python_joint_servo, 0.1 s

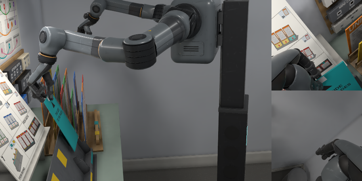R joints 58 61 -34 61 -128 71 -149, 722 -394 357, 0 0 -100, 91 -42 0, 96, tips 17 -13 122, 29 106 123, 6 107 125, -18 107 121. L joints 16 79 -17 113 67 -80 52, 522 399 286, -30 -13 -95, -89 -32 32, 0, tips 16 -40 123, 24 -53 125, 6 -54 124, -14 -43 56. Torso joints 768. Base. Camera -176 1572 689, 29 -92 -28, -96 -29 -4
right.servo_j([1.004, 1.065, -0.597, 1.072, -2.226, 1.239, -2.593])
right.gripper.move(0.096)
right.move_thumb(0.017, -0.013, 0.122)
right.move_index(0.029, 0.106, 0.123)
right.move_middle(0.006, 0.107, 0.125)
right.move_ring(-0.018, 0.107, 0.121)
left.servo_j([0.275, 1.378, -0.297, 1.972, 1.161, -1.397, 0.902])
left.gripper.move(0.000)
left.move_thumb(0.016, -0.040, 0.123)
left.move_index(0.024, -0.053, 0.125)
left.move_middle(0.006, -0.054, 0.124)
left.move_ring(-0.014, -0.043, 0.056)
torso.move(0.768)
base.move(0.000, 0.000, 0.000)

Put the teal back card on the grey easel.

left.servo_j([0.286, 1.343, -0.336, 1.935, 1.135, -1.389, 0.914])
left.move_thumb(0.023, -0.073, 0.106)
left.move_index(0.022, -0.033, 0.115)
left.move_middle(0.006, -0.040, 0.117)
left.move_ring(-0.013, -0.043, 0.056)
